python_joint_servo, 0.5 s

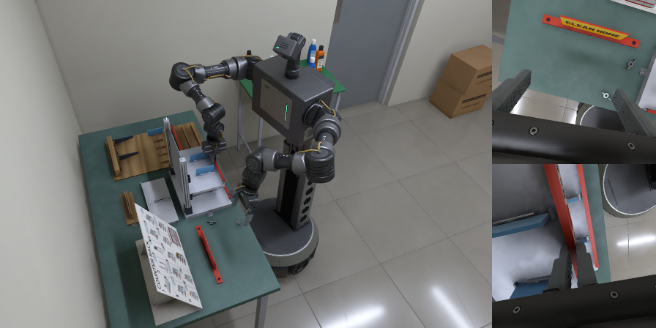R joints 101 12 -112 119 -69 -1 121, 420 -93 1034, 2 0 -100, -97 26 -2, 9. L joints 112 41 -117 115 -67 -7 -31, 544 290 1108, 31 0 -95, -22 -97 -7, 110. Torso joints 862. Base. Camera 1158 1082 2428, -44 -55 -72, -80 60 3
right.servo_j([1.760, 0.201, -1.947, 2.078, -1.197, -0.019, 2.103])
right.gripper.move(0.009)
left.servo_j([1.957, 0.719, -2.045, 2.015, -1.161, -0.129, -0.546])
left.gripper.move(0.110)
torso.move(0.862)
base.move(0.000, 0.000, 0.000)

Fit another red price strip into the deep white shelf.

right.servo_j([1.729, 0.196, -1.962, 2.057, -1.191, -0.047, 2.085])
right.gripper.move(0.000)
left.servo_j([1.956, 0.718, -2.045, 2.012, -1.160, -0.128, -0.548])
